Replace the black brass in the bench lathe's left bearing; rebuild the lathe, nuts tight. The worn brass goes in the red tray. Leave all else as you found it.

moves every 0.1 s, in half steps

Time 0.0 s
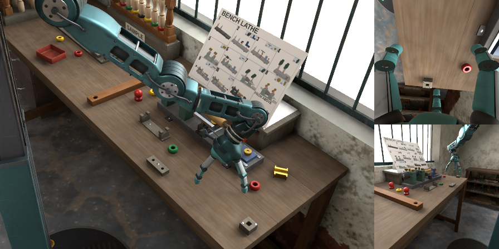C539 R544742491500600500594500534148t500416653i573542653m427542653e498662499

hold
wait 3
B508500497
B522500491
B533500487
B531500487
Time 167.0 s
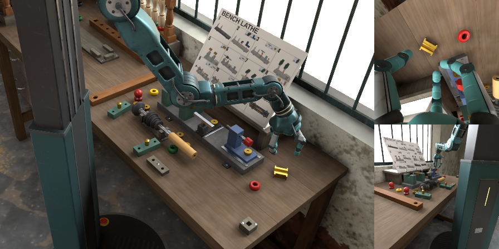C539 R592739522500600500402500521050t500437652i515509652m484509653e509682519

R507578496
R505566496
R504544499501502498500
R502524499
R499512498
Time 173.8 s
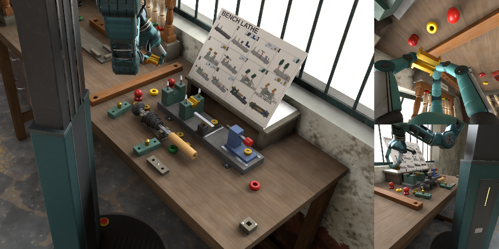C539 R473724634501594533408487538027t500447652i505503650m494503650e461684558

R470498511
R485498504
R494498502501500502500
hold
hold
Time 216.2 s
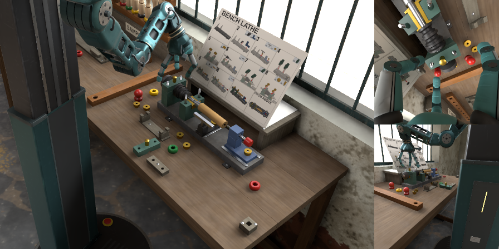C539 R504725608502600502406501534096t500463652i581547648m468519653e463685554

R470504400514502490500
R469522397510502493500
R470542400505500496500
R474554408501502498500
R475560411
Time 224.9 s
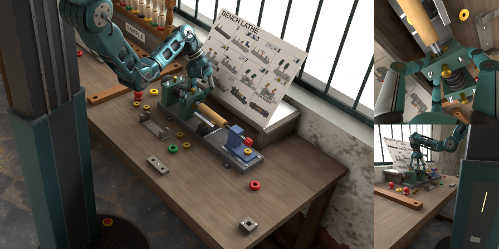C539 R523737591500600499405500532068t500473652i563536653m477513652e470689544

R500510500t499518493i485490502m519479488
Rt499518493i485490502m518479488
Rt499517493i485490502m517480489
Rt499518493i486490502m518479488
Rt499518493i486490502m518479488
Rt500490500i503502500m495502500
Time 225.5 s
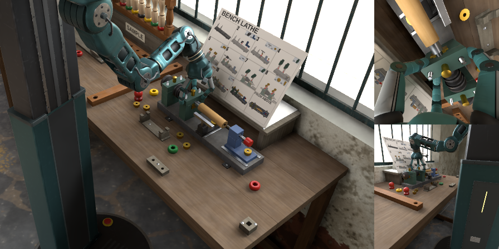C539 R523737591500600498405500532068t500473652i563536653m477513652e470688544

Ri509505497m495503499
Rt500491499i511507496
R499502498t500493499i510506496m494503499
Rt500499501i505503499m494504501
R500500500i502501500m496502501
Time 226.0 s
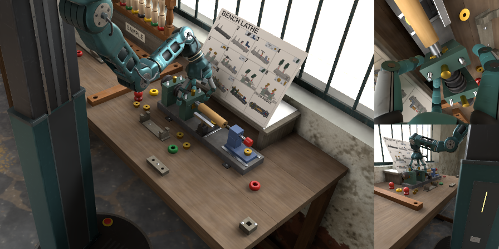C539 R523738591500600498405500532090t500462652i575543650m469518651e470689544

Rt500502501i502501500
Ri503502500
Ri503502499m500500501
Ri503502499
Ri504502498
Ri503502499
hold
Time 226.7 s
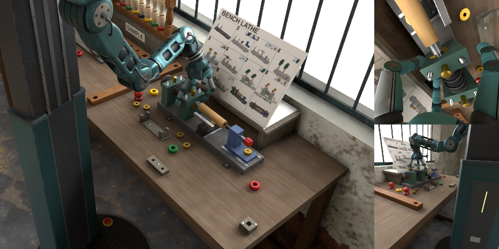C539 R523738591500600498405500532095t500463652i581547648m468518653e470689544

R500494500t500504500i488493504m504498500
R500478500t500509500i483490505m505497500
R500458500t500510500i483490504
R498442499t500505500i487493501m505497500
R486440494t500499500i490494500m505497500
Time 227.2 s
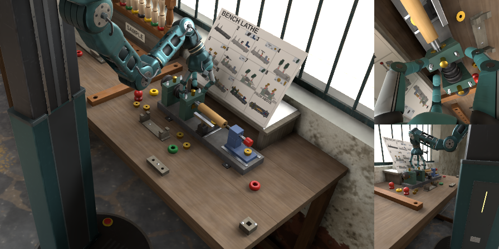C539 R523728591500600499405501532069t500472652i561535653m474515653e470688545

R454460478500502500500i490494500
R421484464i490494500
R405500458500504500500i490494500
R405514465i490494500
R411540479501504502500i490494500
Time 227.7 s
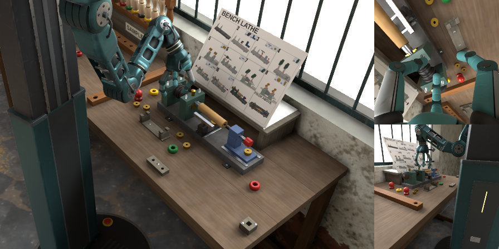C539 R501726583501600500406501534057t500470652i547527652m477513653e459695536

R419562494501506502500i490494500
R426574504i490494500
R431576513501504502500i490494500
R434576525501506502500i490494500
R442568539500506500500i489494500
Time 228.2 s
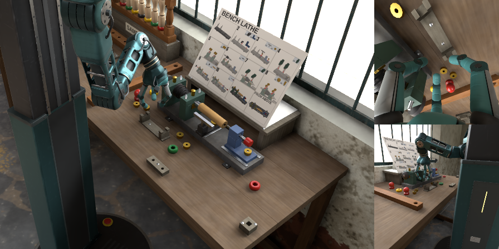C539 R482746587500600500408500539046t500470652i532518653m477513653e450698530

R454556559500504500500i489494500
R467540566501504502500t500504499i497498499m505497498
R480526554t500501500i501501500m500500499
R488514532t500501500i498499500m501499500
R494506516502500499500t500506498i488493496m508495497
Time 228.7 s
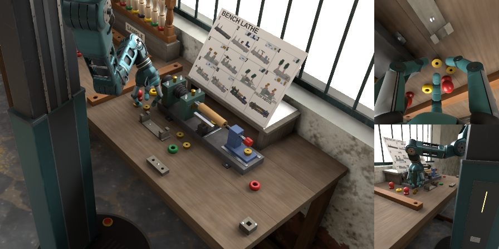C539 R476755599500600499409500541039t500471652i527515652m479512652e449694542

R498502507t500514495i479488491m517490492
Rt500501501i499500501m497502501
hold
Rt500493503i510506505
hold
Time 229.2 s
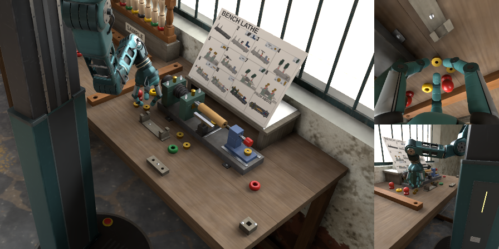C539 R475755600500600500409500541033t500474652i521512652m479512652e449694542

hold
hold
hold
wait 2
R498516501
R499532502501502502500
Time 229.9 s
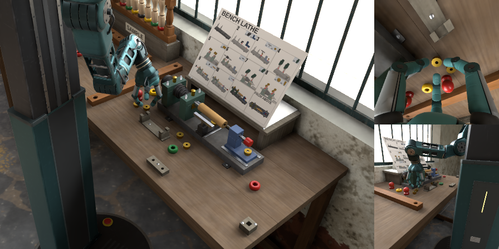C539 R475756600500600500409500541036t500474652i523513653m477513652e449694542

R499534502
R500528500
R500516500
hold
hold
Rt500503500i497499500m502499500
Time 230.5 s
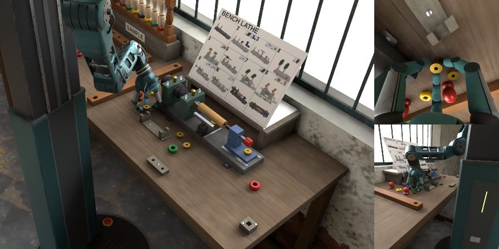C539 R475762601499600500409499542036t500474652i522513653m477513652e449693544

Rt500505500i496497500m504498500
hold
Rt500505500i495497500m504497500
Rt500505500i495497500m504497500
Rt500505500i495497500m504497500
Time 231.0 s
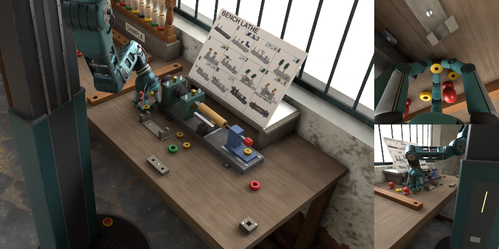C539 R475762601499600500409499542024t500480653i517510653m482510653e449693544

Rt500501499i498499499m502499499
Rt500510495i486492492m513492493
Rt500520489i475486483m525486484
Rt500526485i468482476m532482477
R500496500
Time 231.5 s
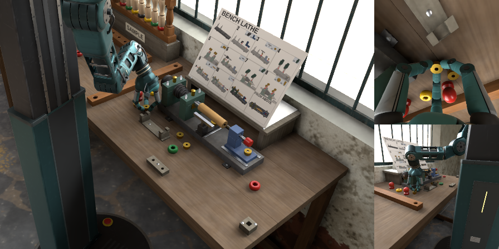C539 R475762601499600500409499542020t500482652i515509652m484509652e449693544

R500478500
R500460494
R501446466500498500500
R503438439500496500500
R514426440500494500500
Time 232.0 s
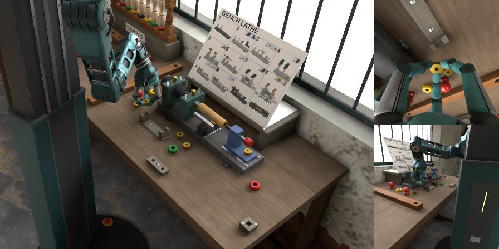C539 R476749592500600501408499540020t500482652i515509652m484509652e449696536

R532414458498492501500
R548414493498490501500
R558420527498492501500
R561434553499494498500
R558450565499494498500
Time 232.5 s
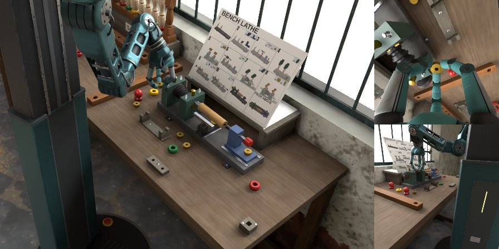C539 R488730595500600500406499534020t500482652i515509652m484509652e454694541

R544468552
R526480532
R513490515
R507494509
hold
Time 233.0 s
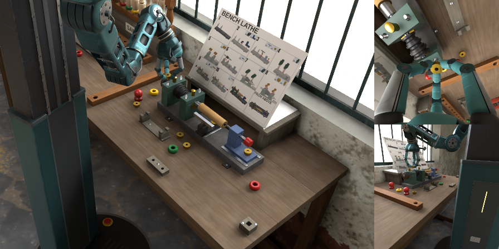C539 R495725603500600500405500532020t500482652i515509652m484509652e458688550

R501500502
hold
hold
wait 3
R500502500
R500506500500498500500
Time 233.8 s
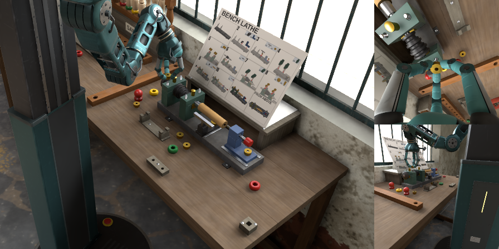C539 R495725603500600500405500532020t500482652i515509652m484509652e458688550

R499510498
R499512498
R500512500
R500510500
R500510500
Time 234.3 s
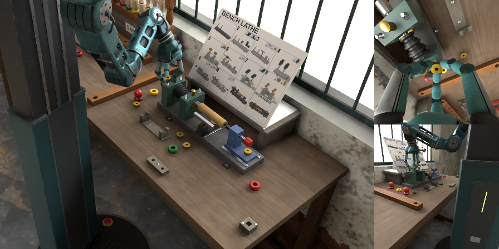C539 R495728603500600500405500531020t500482652i515509652m484509652e458689549

R500510500
R500510500
R500512500
hold
hold
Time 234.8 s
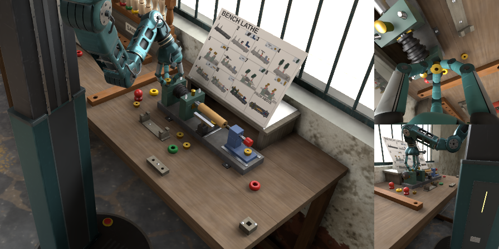C539 R495730603500600500405500531020t500482652i515509652m484509652e458689548

hold
Rt500516492i479488487m521488487
Rt500504499i495497498m505497498
R498500501t500499500i501500500m499500500
R496500501t500499500m499501500
R479500512t500499500i501501500m499501500
R459500518t500499500i502501500m498501500
R453500495t500499498i505503500m496502500
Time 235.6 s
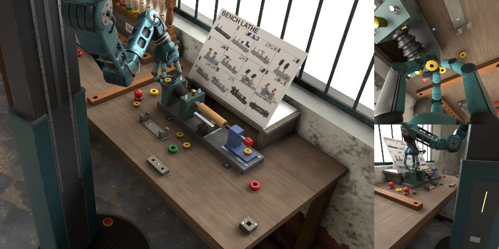C539 R492730605501600500405501532034t500466655i518510652m481511652e457689549

R457502466i505503500m496502500
R484504451m497502500
R520500455t500509496
R548500480t500502500i501501500
R558500513t500499501
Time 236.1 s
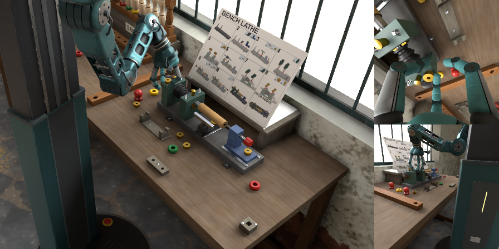C539 R492731596498600500405499530034t500475651i522513652m478513652e456693542

R539500543
R528498563m499501501
R495504549
R458504522
R448498484
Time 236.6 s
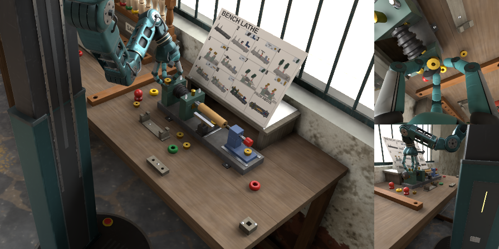C539 R492731606500600500405500531041t500467654i522513652m477513653e457689550

R451496453500500500500
R479500441t500511498
R520500455t500511497
R551502483t500503499
R560502514t500499500
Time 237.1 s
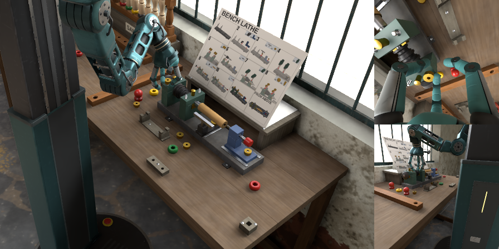C539 R492731596498600499405498530034t500476652i523513652m478513652e456693542

R539500543
R528496563
R502502551
R463506525
R448500486
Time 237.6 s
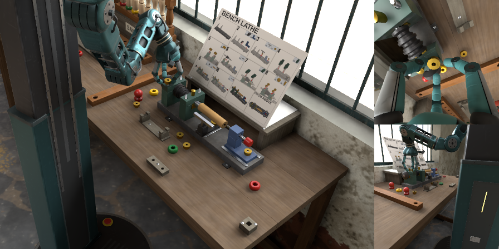C539 R492731606500600500405500531040t500468654i523513652m477513653e457689550

R450496454
R479500440t500510498
R519500451t500512497
R551502483t500503499
R561502516t500499500
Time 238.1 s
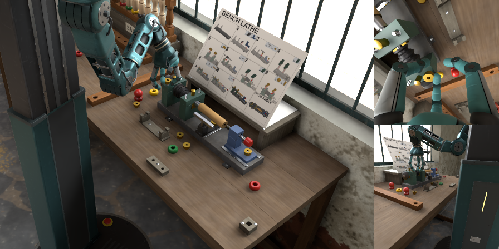C539 R492731596498600499405498530034t500476652i523513652m478513652e456693542

R539502543
R528498563
R502500551
R463504525
R448500486
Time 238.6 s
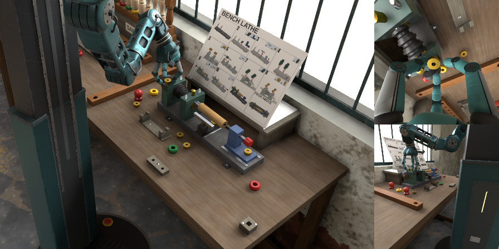C539 R493731606500600500405500531038t500471653i523513652m477513653e457689550

R450498454
R479500440t500510498
R519500451t500512497
R551502483t500503499
R561504516
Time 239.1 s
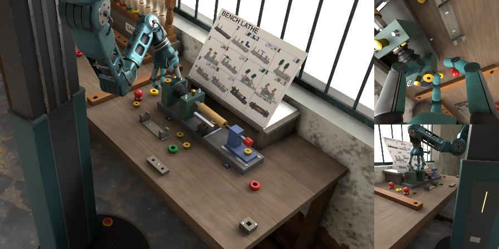C539 R492731596498600499405498530034t500475652i523513652m478513652e456693542

R539502543t500498501
R528496563
R506498557m497502501
R466506526m500500499
R450502485
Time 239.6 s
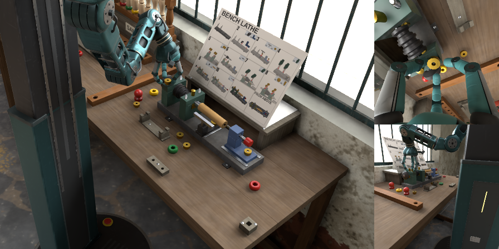C539 R492731606500600500405500531040t500468654i523513652m477513652e457689550

R451498452t500503499
R477500440t500510497
R517500451t500511497
R551502483t500502499
R561504516
